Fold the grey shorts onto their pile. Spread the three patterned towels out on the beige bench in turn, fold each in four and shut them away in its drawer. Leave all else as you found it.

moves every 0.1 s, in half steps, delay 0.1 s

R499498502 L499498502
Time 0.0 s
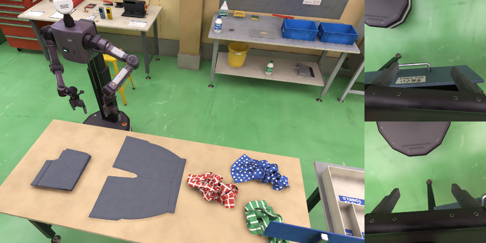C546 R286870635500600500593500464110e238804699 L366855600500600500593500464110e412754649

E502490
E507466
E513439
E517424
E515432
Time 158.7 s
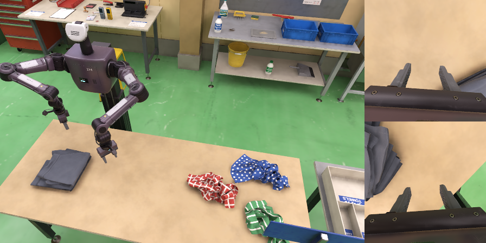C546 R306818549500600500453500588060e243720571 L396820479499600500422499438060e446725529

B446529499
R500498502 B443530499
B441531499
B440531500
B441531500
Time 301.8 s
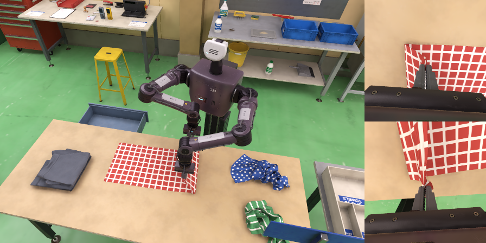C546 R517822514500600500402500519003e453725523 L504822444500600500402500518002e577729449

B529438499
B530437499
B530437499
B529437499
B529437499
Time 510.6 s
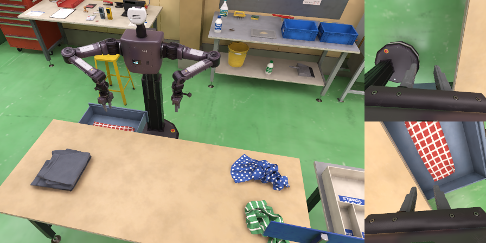C546 R373820585499600495553505585035e314731627 L503818582499600494471494405036e565732622

B522554509
B520549508
B517544507
B515537506
B512530505
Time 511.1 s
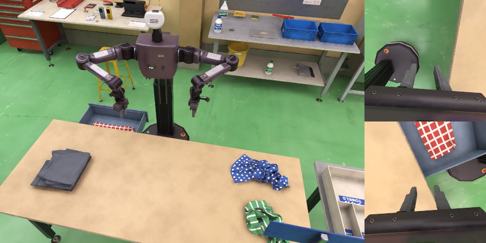C546 R400820570499600495551505586035e341731611 L531818571499600494474494404036e592732612

B509523503
B506515502
B503507501
B502504501
B503507501
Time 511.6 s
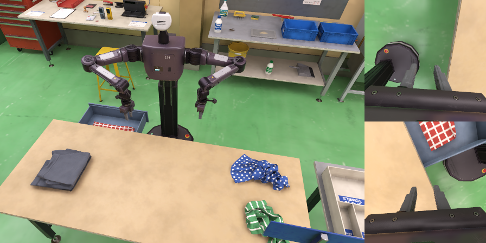C546 R408820566499600495550505586035e348731606 L539818568499600494474494403036e599732610

B506514502
B510522504
B513529506
B515535507
B517540507
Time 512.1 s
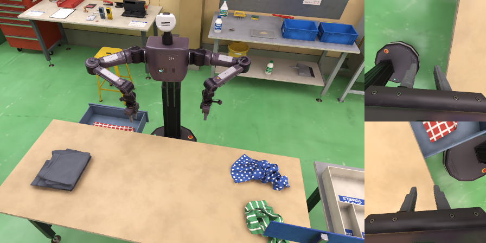C546 R419821559500600495549505587035e358731599 L550818563500600494476494403036e608732607

B519545508
B521550509
B523554510
B524557511
B525559512
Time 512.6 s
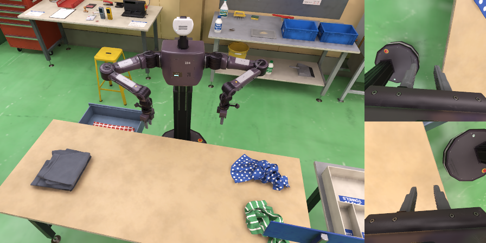C546 R449821544500600495546505589035e384731583 L579818553500600494479494402036e635732598

B526562512
B527563511
B527564511
B527563512
B527562512
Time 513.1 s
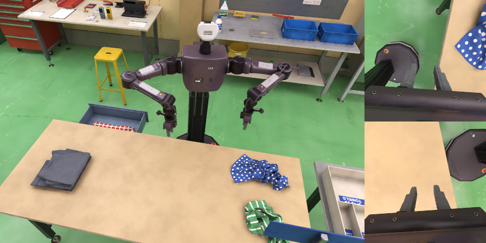C546 R488821526500600495542505591035e421731562 L618818541500600494484494402036e671732589

B526561512
B524559511
B523555510
B522551509
B520547509
